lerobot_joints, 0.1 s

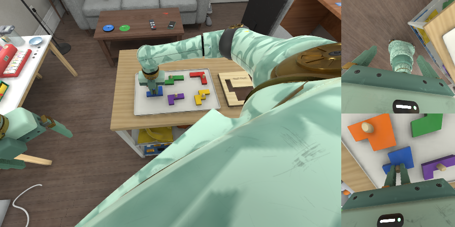R joints 64 44 -82 89 93 -90 112, 478 -259 32, 0 0 -100, -64 -77 0, 13. L joints 71 36 -63 122 134 -142 134, 389 143 237, 0 0 -100, 0 -100 0, 110. Torso joints 354. Head -41 62. Camera 109 -42 591, 35 -31 -88, -66 -75 0
{"right_j1.pos": 63.6, "right_j2.pos": 44.0, "right_j3.pos": -81.6, "right_j4.pos": 88.5, "right_j5.pos": 93.2, "right_j6.pos": -89.7, "right_j7.pos": 112.2, "right_grip.pos": 11, "left_j1.pos": 70.9, "left_j2.pos": 36.0, "left_j3.pos": -62.7, "left_j4.pos": 121.5, "left_j5.pos": 133.9, "left_j6.pos": -142.5, "left_j7.pos": 134.3, "left_grip.pos": 100, "t1.pos": 353.9, "pan.pos": -41.3, "tilt.pos": 62.0}

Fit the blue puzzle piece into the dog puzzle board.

{"right_j1.pos": 65.4, "right_j2.pos": 45.1, "right_j3.pos": -81.5, "right_j4.pos": 91.0, "right_j5.pos": 95.5, "right_j6.pos": -92.2, "right_j7.pos": 114.1, "right_grip.pos": 0, "left_j1.pos": 70.9, "left_j2.pos": 36.0, "left_j3.pos": -62.7, "left_j4.pos": 121.6, "left_j5.pos": 133.9, "left_j6.pos": -142.5, "left_j7.pos": 134.4, "left_grip.pos": 100, "t1.pos": 354.0, "pan.pos": -41.3, "tilt.pos": 62.0}
